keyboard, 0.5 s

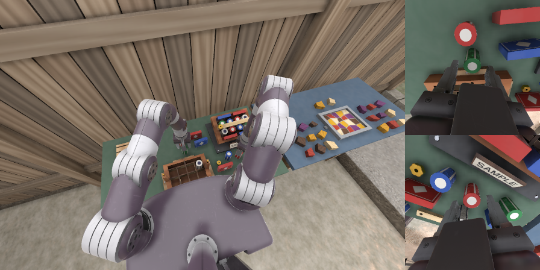R 234 819 392, 0 100 1, 56 -1 83, 57. L -116 819 420, 0 100 -1, 100 0 5, 57. Base. Camera 908, 0 85 52, 100 0 0

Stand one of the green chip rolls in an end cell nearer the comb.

L> d1 f28 s1
